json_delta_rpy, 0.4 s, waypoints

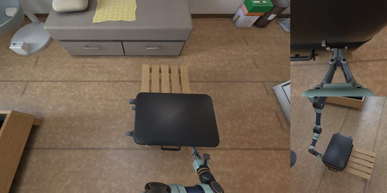R 439 -213 390, 49 52 -71, 73 -69 0, 0. Base. Camera 237 42 1210, 24 27 -93, 75 -66 0

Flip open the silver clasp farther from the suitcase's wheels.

{"arm": {"position": {"x": -19.6, "y": -7.0, "z": 25.2}, "rotation": {"roll": -0.1, "pitch": 0.2, "yaw": -0.1}}, "base": {"forward": -0.1, "left": 0.0, "turn_left": 0.0}}
